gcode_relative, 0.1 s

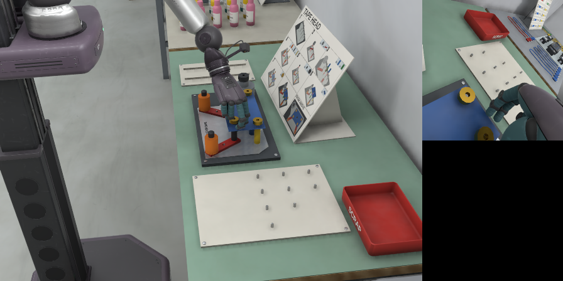R 497 -13 93, 0 -1 -100, 40 -92 1, 40, tips 9 18 124, 23 74 126, 6 74 126, -10 40 66, -21 39 60. Base. Camera 330 -1174 845, 7 82 -57, 99 -11 -3

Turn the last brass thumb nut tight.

G91 G1 X5.3 Y-2.5 Z-0.1 A0.0 B0.0 C0.0 S39.9
M100 (thumb) 1.0 0.9 -0.5
